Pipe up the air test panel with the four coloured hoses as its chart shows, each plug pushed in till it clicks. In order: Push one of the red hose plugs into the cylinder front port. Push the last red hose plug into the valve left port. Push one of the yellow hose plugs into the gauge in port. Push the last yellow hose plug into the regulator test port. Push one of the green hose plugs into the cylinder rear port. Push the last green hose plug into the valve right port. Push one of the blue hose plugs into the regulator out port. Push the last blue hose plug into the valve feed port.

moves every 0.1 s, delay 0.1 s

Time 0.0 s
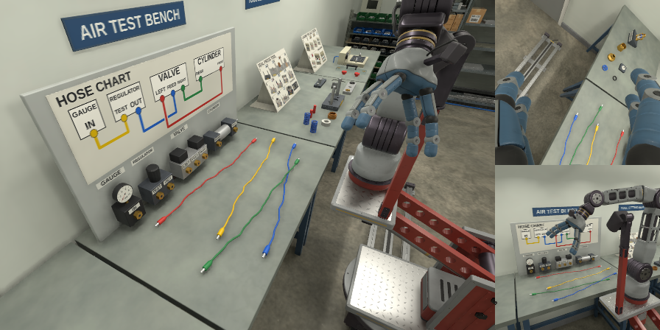C537 R562560347471573438409459495126t518426647i518574647m482574647r482426647e630515466

hold
R500498500
R501493499e503493498
R502487499e506486496
R502480499e509480495
R500476500e510479494
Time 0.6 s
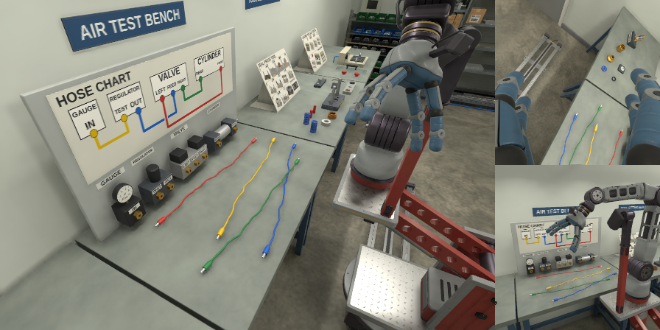C537 R563556346471573438409459495126t518426647i518574647m482574647r482426647e631513465

R501473499e510478493
R501475499e510478493
R501478500e511478492
R501479500e512478492
R501479500e512478491
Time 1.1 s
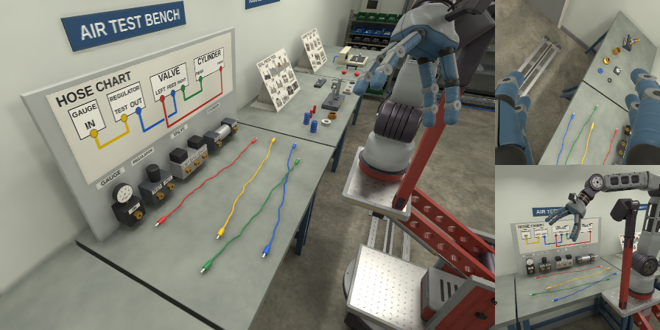C537 R563543346471573438409459495126t518426647i518574647m482574647r482426647e637501462

R500479499e512478490
R500479500e512478489
R500480500e513478489
R500480500e513478489
R500480500e513478488
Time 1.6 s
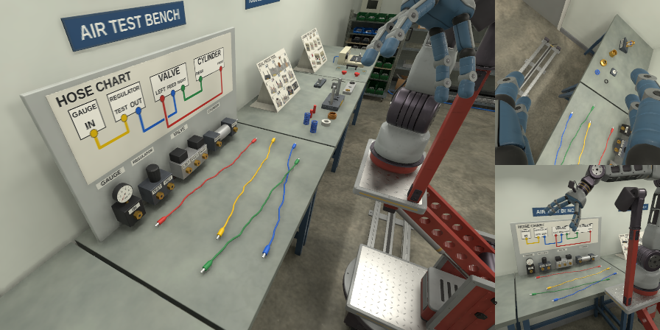C537 R563532346471573438409459495126t518426647i518574647m482574647r482426647e643490456

R499479501e514478487
R498481501e514478486
R498486501e513478485
R497492501e508486490
hold
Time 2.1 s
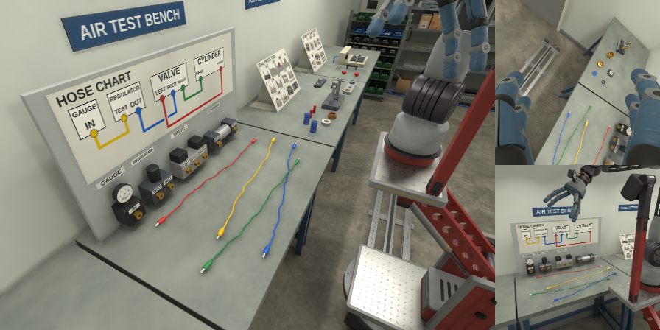C537 R563523346471573438409459495126t518426647i518574647m482574647r482426647e650478449

hold
R501499500
hold
hold
R496502500499502499500t500504500i500496500m500496500r500504500
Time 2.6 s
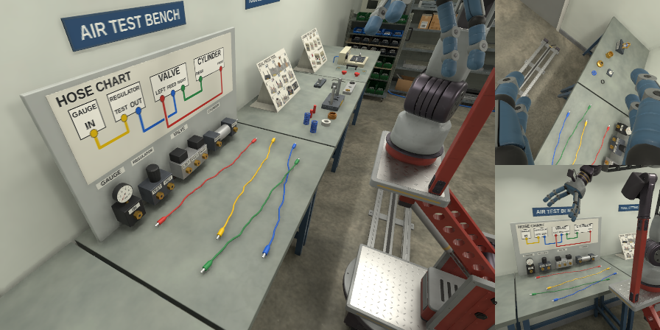C537 R562523347471573438409459495126t518426647i518574647m482574647r482426647e651477448

R489507499498504498500t500507500i500493500m500493500r500507500
R478514499496508496500t500510500i500490500m500490500r500510500
R469520499494512495500t500510500i500490500m500490500r500510500
R462526501493515494500t500509500i500490500m500490500r500510500
R460528504492516494500t500507500i500490500m500490500r500510500
